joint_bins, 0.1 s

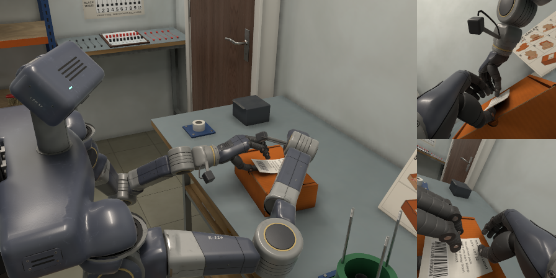R joints 12 87 -73 55 95 -41 -8, 675 83 102, 16 43 -89, 66 63 42, 22, tips 15 29 124, 21 66 126, 4 66 126, -13 67 122, -27 69 109. L joints 36 41 -65 116 -14 -55 45, 580 86 106, 78 -12 -61, -60 9 -79, 30, tips 15 -24 123, 21 -69 125, 4 -69 125, -12 -70 122, -28 -71 109. Torso joints 371. Base. Camera -3 -778 727, 38 80 -47, 90 -43 0

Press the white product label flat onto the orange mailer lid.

128 128 128 128 128 128 128 106 128 128 128 128 128 128 128 128 128 128 128 128 128 128 128 130 128 126 130 128 127 129 113 128 128 128 128 128 128 128 128 128 128 128 128 128 128 128 128 128 128 128
